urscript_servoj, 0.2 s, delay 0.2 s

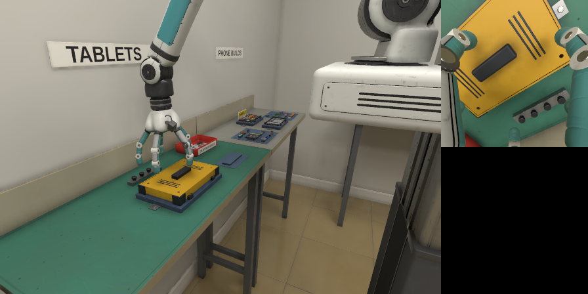R joints -7 50 99 1 34 7, 575 70 98, -7 0 -100, 100 -2 -7, 146, tips 0 -79 147, 79 -26 147, 48 66 147, -49 67 147, -78 -26 147. Torso joints 866. Base. Camera 105 640 401, 43 -83 -35, -89 -46 1
servoj([-0.1276, 0.8774, 1.7342, 0.0237, 0.5943, 0.1242])
rq_move(19)
set_thumb([0.000, -0.079, 0.147])
set_index([0.079, -0.026, 0.147])
set_middle([0.048, 0.066, 0.147])
set_ring([-0.049, 0.067, 0.147])
set_little([-0.078, -0.026, 0.147])
set_torso([0.866])
set_base([0.000, 0.000, 0.0000])

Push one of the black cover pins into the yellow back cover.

servoj([-0.1342, 0.9017, 1.6796, 0.0248, 0.6094, 0.1796])
rq_move(62)
set_thumb([0.000, -0.070, 0.147])
set_index([0.063, -0.021, 0.147])
set_middle([0.038, 0.052, 0.147])
set_ring([-0.039, 0.054, 0.147])
set_little([-0.062, -0.020, 0.147])
